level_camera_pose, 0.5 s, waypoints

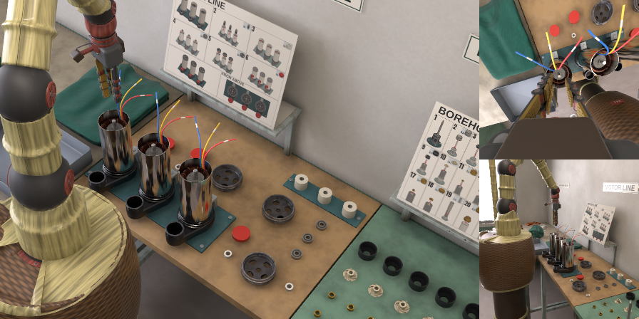R -300 1265 1407, 3 100 0, 62 -2 -79, 28. Base. Camera 1594, 3 73 68, 100 -4 0
R425816602503600500562498421028 B500500500

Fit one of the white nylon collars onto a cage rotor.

R438810616503600498530497405044
